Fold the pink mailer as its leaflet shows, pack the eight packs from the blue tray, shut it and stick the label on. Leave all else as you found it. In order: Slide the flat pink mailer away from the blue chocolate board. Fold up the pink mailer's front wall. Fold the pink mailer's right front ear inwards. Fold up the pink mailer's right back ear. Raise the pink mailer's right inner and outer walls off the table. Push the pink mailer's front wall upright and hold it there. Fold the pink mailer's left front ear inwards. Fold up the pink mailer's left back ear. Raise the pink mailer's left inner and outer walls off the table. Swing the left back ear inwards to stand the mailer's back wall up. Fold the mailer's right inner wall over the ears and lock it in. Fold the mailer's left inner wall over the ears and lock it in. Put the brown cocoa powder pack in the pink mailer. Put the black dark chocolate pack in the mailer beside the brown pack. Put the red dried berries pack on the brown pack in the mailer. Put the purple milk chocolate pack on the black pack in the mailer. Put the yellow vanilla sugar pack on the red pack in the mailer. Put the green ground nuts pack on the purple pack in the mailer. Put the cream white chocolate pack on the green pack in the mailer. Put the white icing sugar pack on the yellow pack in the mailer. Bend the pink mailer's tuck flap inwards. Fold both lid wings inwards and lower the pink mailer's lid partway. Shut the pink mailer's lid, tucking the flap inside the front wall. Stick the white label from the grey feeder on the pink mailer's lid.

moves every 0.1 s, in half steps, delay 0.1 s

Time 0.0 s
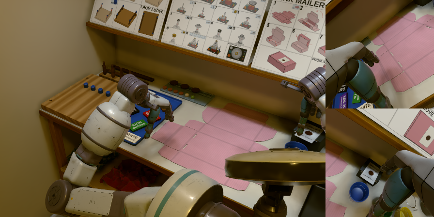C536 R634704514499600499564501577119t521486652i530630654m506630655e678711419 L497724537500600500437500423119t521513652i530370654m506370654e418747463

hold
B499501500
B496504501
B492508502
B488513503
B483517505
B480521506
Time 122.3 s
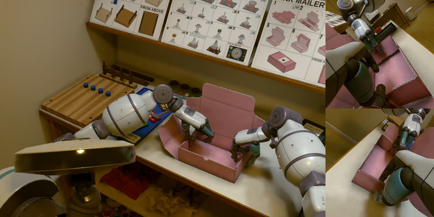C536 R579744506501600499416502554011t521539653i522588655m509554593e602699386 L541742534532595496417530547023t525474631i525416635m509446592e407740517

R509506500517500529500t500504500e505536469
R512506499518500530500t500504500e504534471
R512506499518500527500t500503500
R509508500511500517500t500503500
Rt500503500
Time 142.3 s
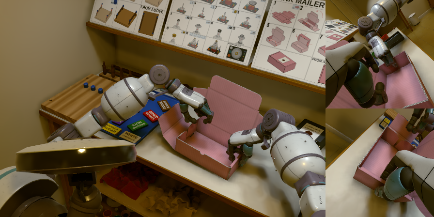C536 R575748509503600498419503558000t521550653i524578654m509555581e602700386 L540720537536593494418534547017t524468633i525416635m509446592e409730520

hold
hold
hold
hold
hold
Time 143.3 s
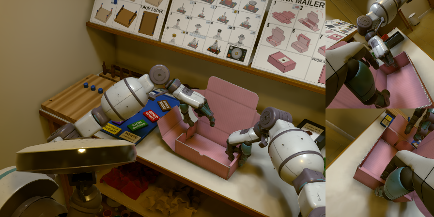C536 R575747509505600496419506558000t521550654i523578654m509555582e602698388 L540720537536593494418534547053t525489652i522386655m509446592e409730520

Lt497516499i500490498
Lt497507499
hold
Rt500506498i500498499 L498500504t499496501i500502501
Rm500499500 L485496512499502502500t500491501i500505501
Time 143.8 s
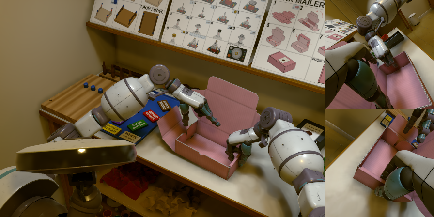C536 R575747509505600497419506558000t521550654i523578654m509555582e602698388 L540720537536593494418534547085t522514652i522370653m509446592e409730520

R499506502t500507498i500497500 L471492521498504504500t500489501i500508502e486484506
L467492526500504504500t500489500i500509501
R496504503499502502500 L466492527500504504500i500510500
Rm500500499 L466492527499504506500i500510500
R498506504 L466492527499504506500t500498498i500509500
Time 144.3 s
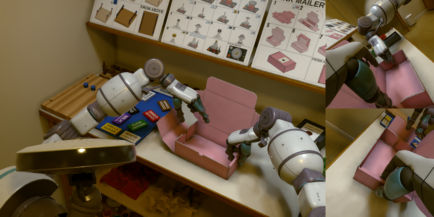C536 R574747509505600496419506559000t521550654i524577654m509555581e601698388 L531718543533594492419532549062t522497654i522385655m509446592e406727521

R498506504 L467492526499504506500t500495500i500510500
R498506504501500503500 L465492525498504504500t500492500i500511500
R498506504 L466492527498504504500t500490500i500511500
R496506503502502501500 L466492527499504506500t500489500i500510500
R496506503 L466492527499504506500t500489500i500510500e490476506
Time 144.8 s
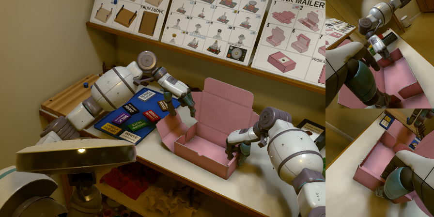C536 R574748510504600497419505559000t521550654i524577654m509556580e601699388 L522716550529595490420530552044t521488653i522401655m509446592e403724522

R496506503501500503500 L467492526499504506500t500490500i501511500
L464492526500504504500t500490500i500505500
R498506504 L466492527500506504500t500490500i500505500
R498506504501502503500 L466492527499506506500t500501500
R498508504503502504500 L467492526499504506500t500498499i501508499m500500497
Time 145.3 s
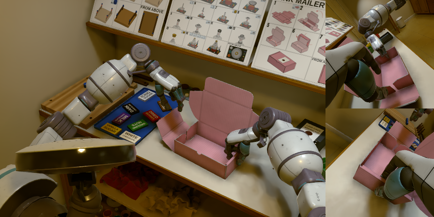C536 R573748510503600497420504559000t521550654i524577655m509555580e601699388 L512713556524596488421526555023t521473653i522413655m509446592e400719523

R499508502505500507500e503508490 L467492526499504506500t500499500i500501500m500500501
R499508502509500514500e505512482 L466492527499504506500t500496500m500500501
R502510501511500517500i500498499e505526478 L466494527t500500501i500498500
R503510499513500518500e505534473 L468500526498502504500t500498500i500503500m500500499
R503512499511500514500 L473512522t500499500i499500500m500500501
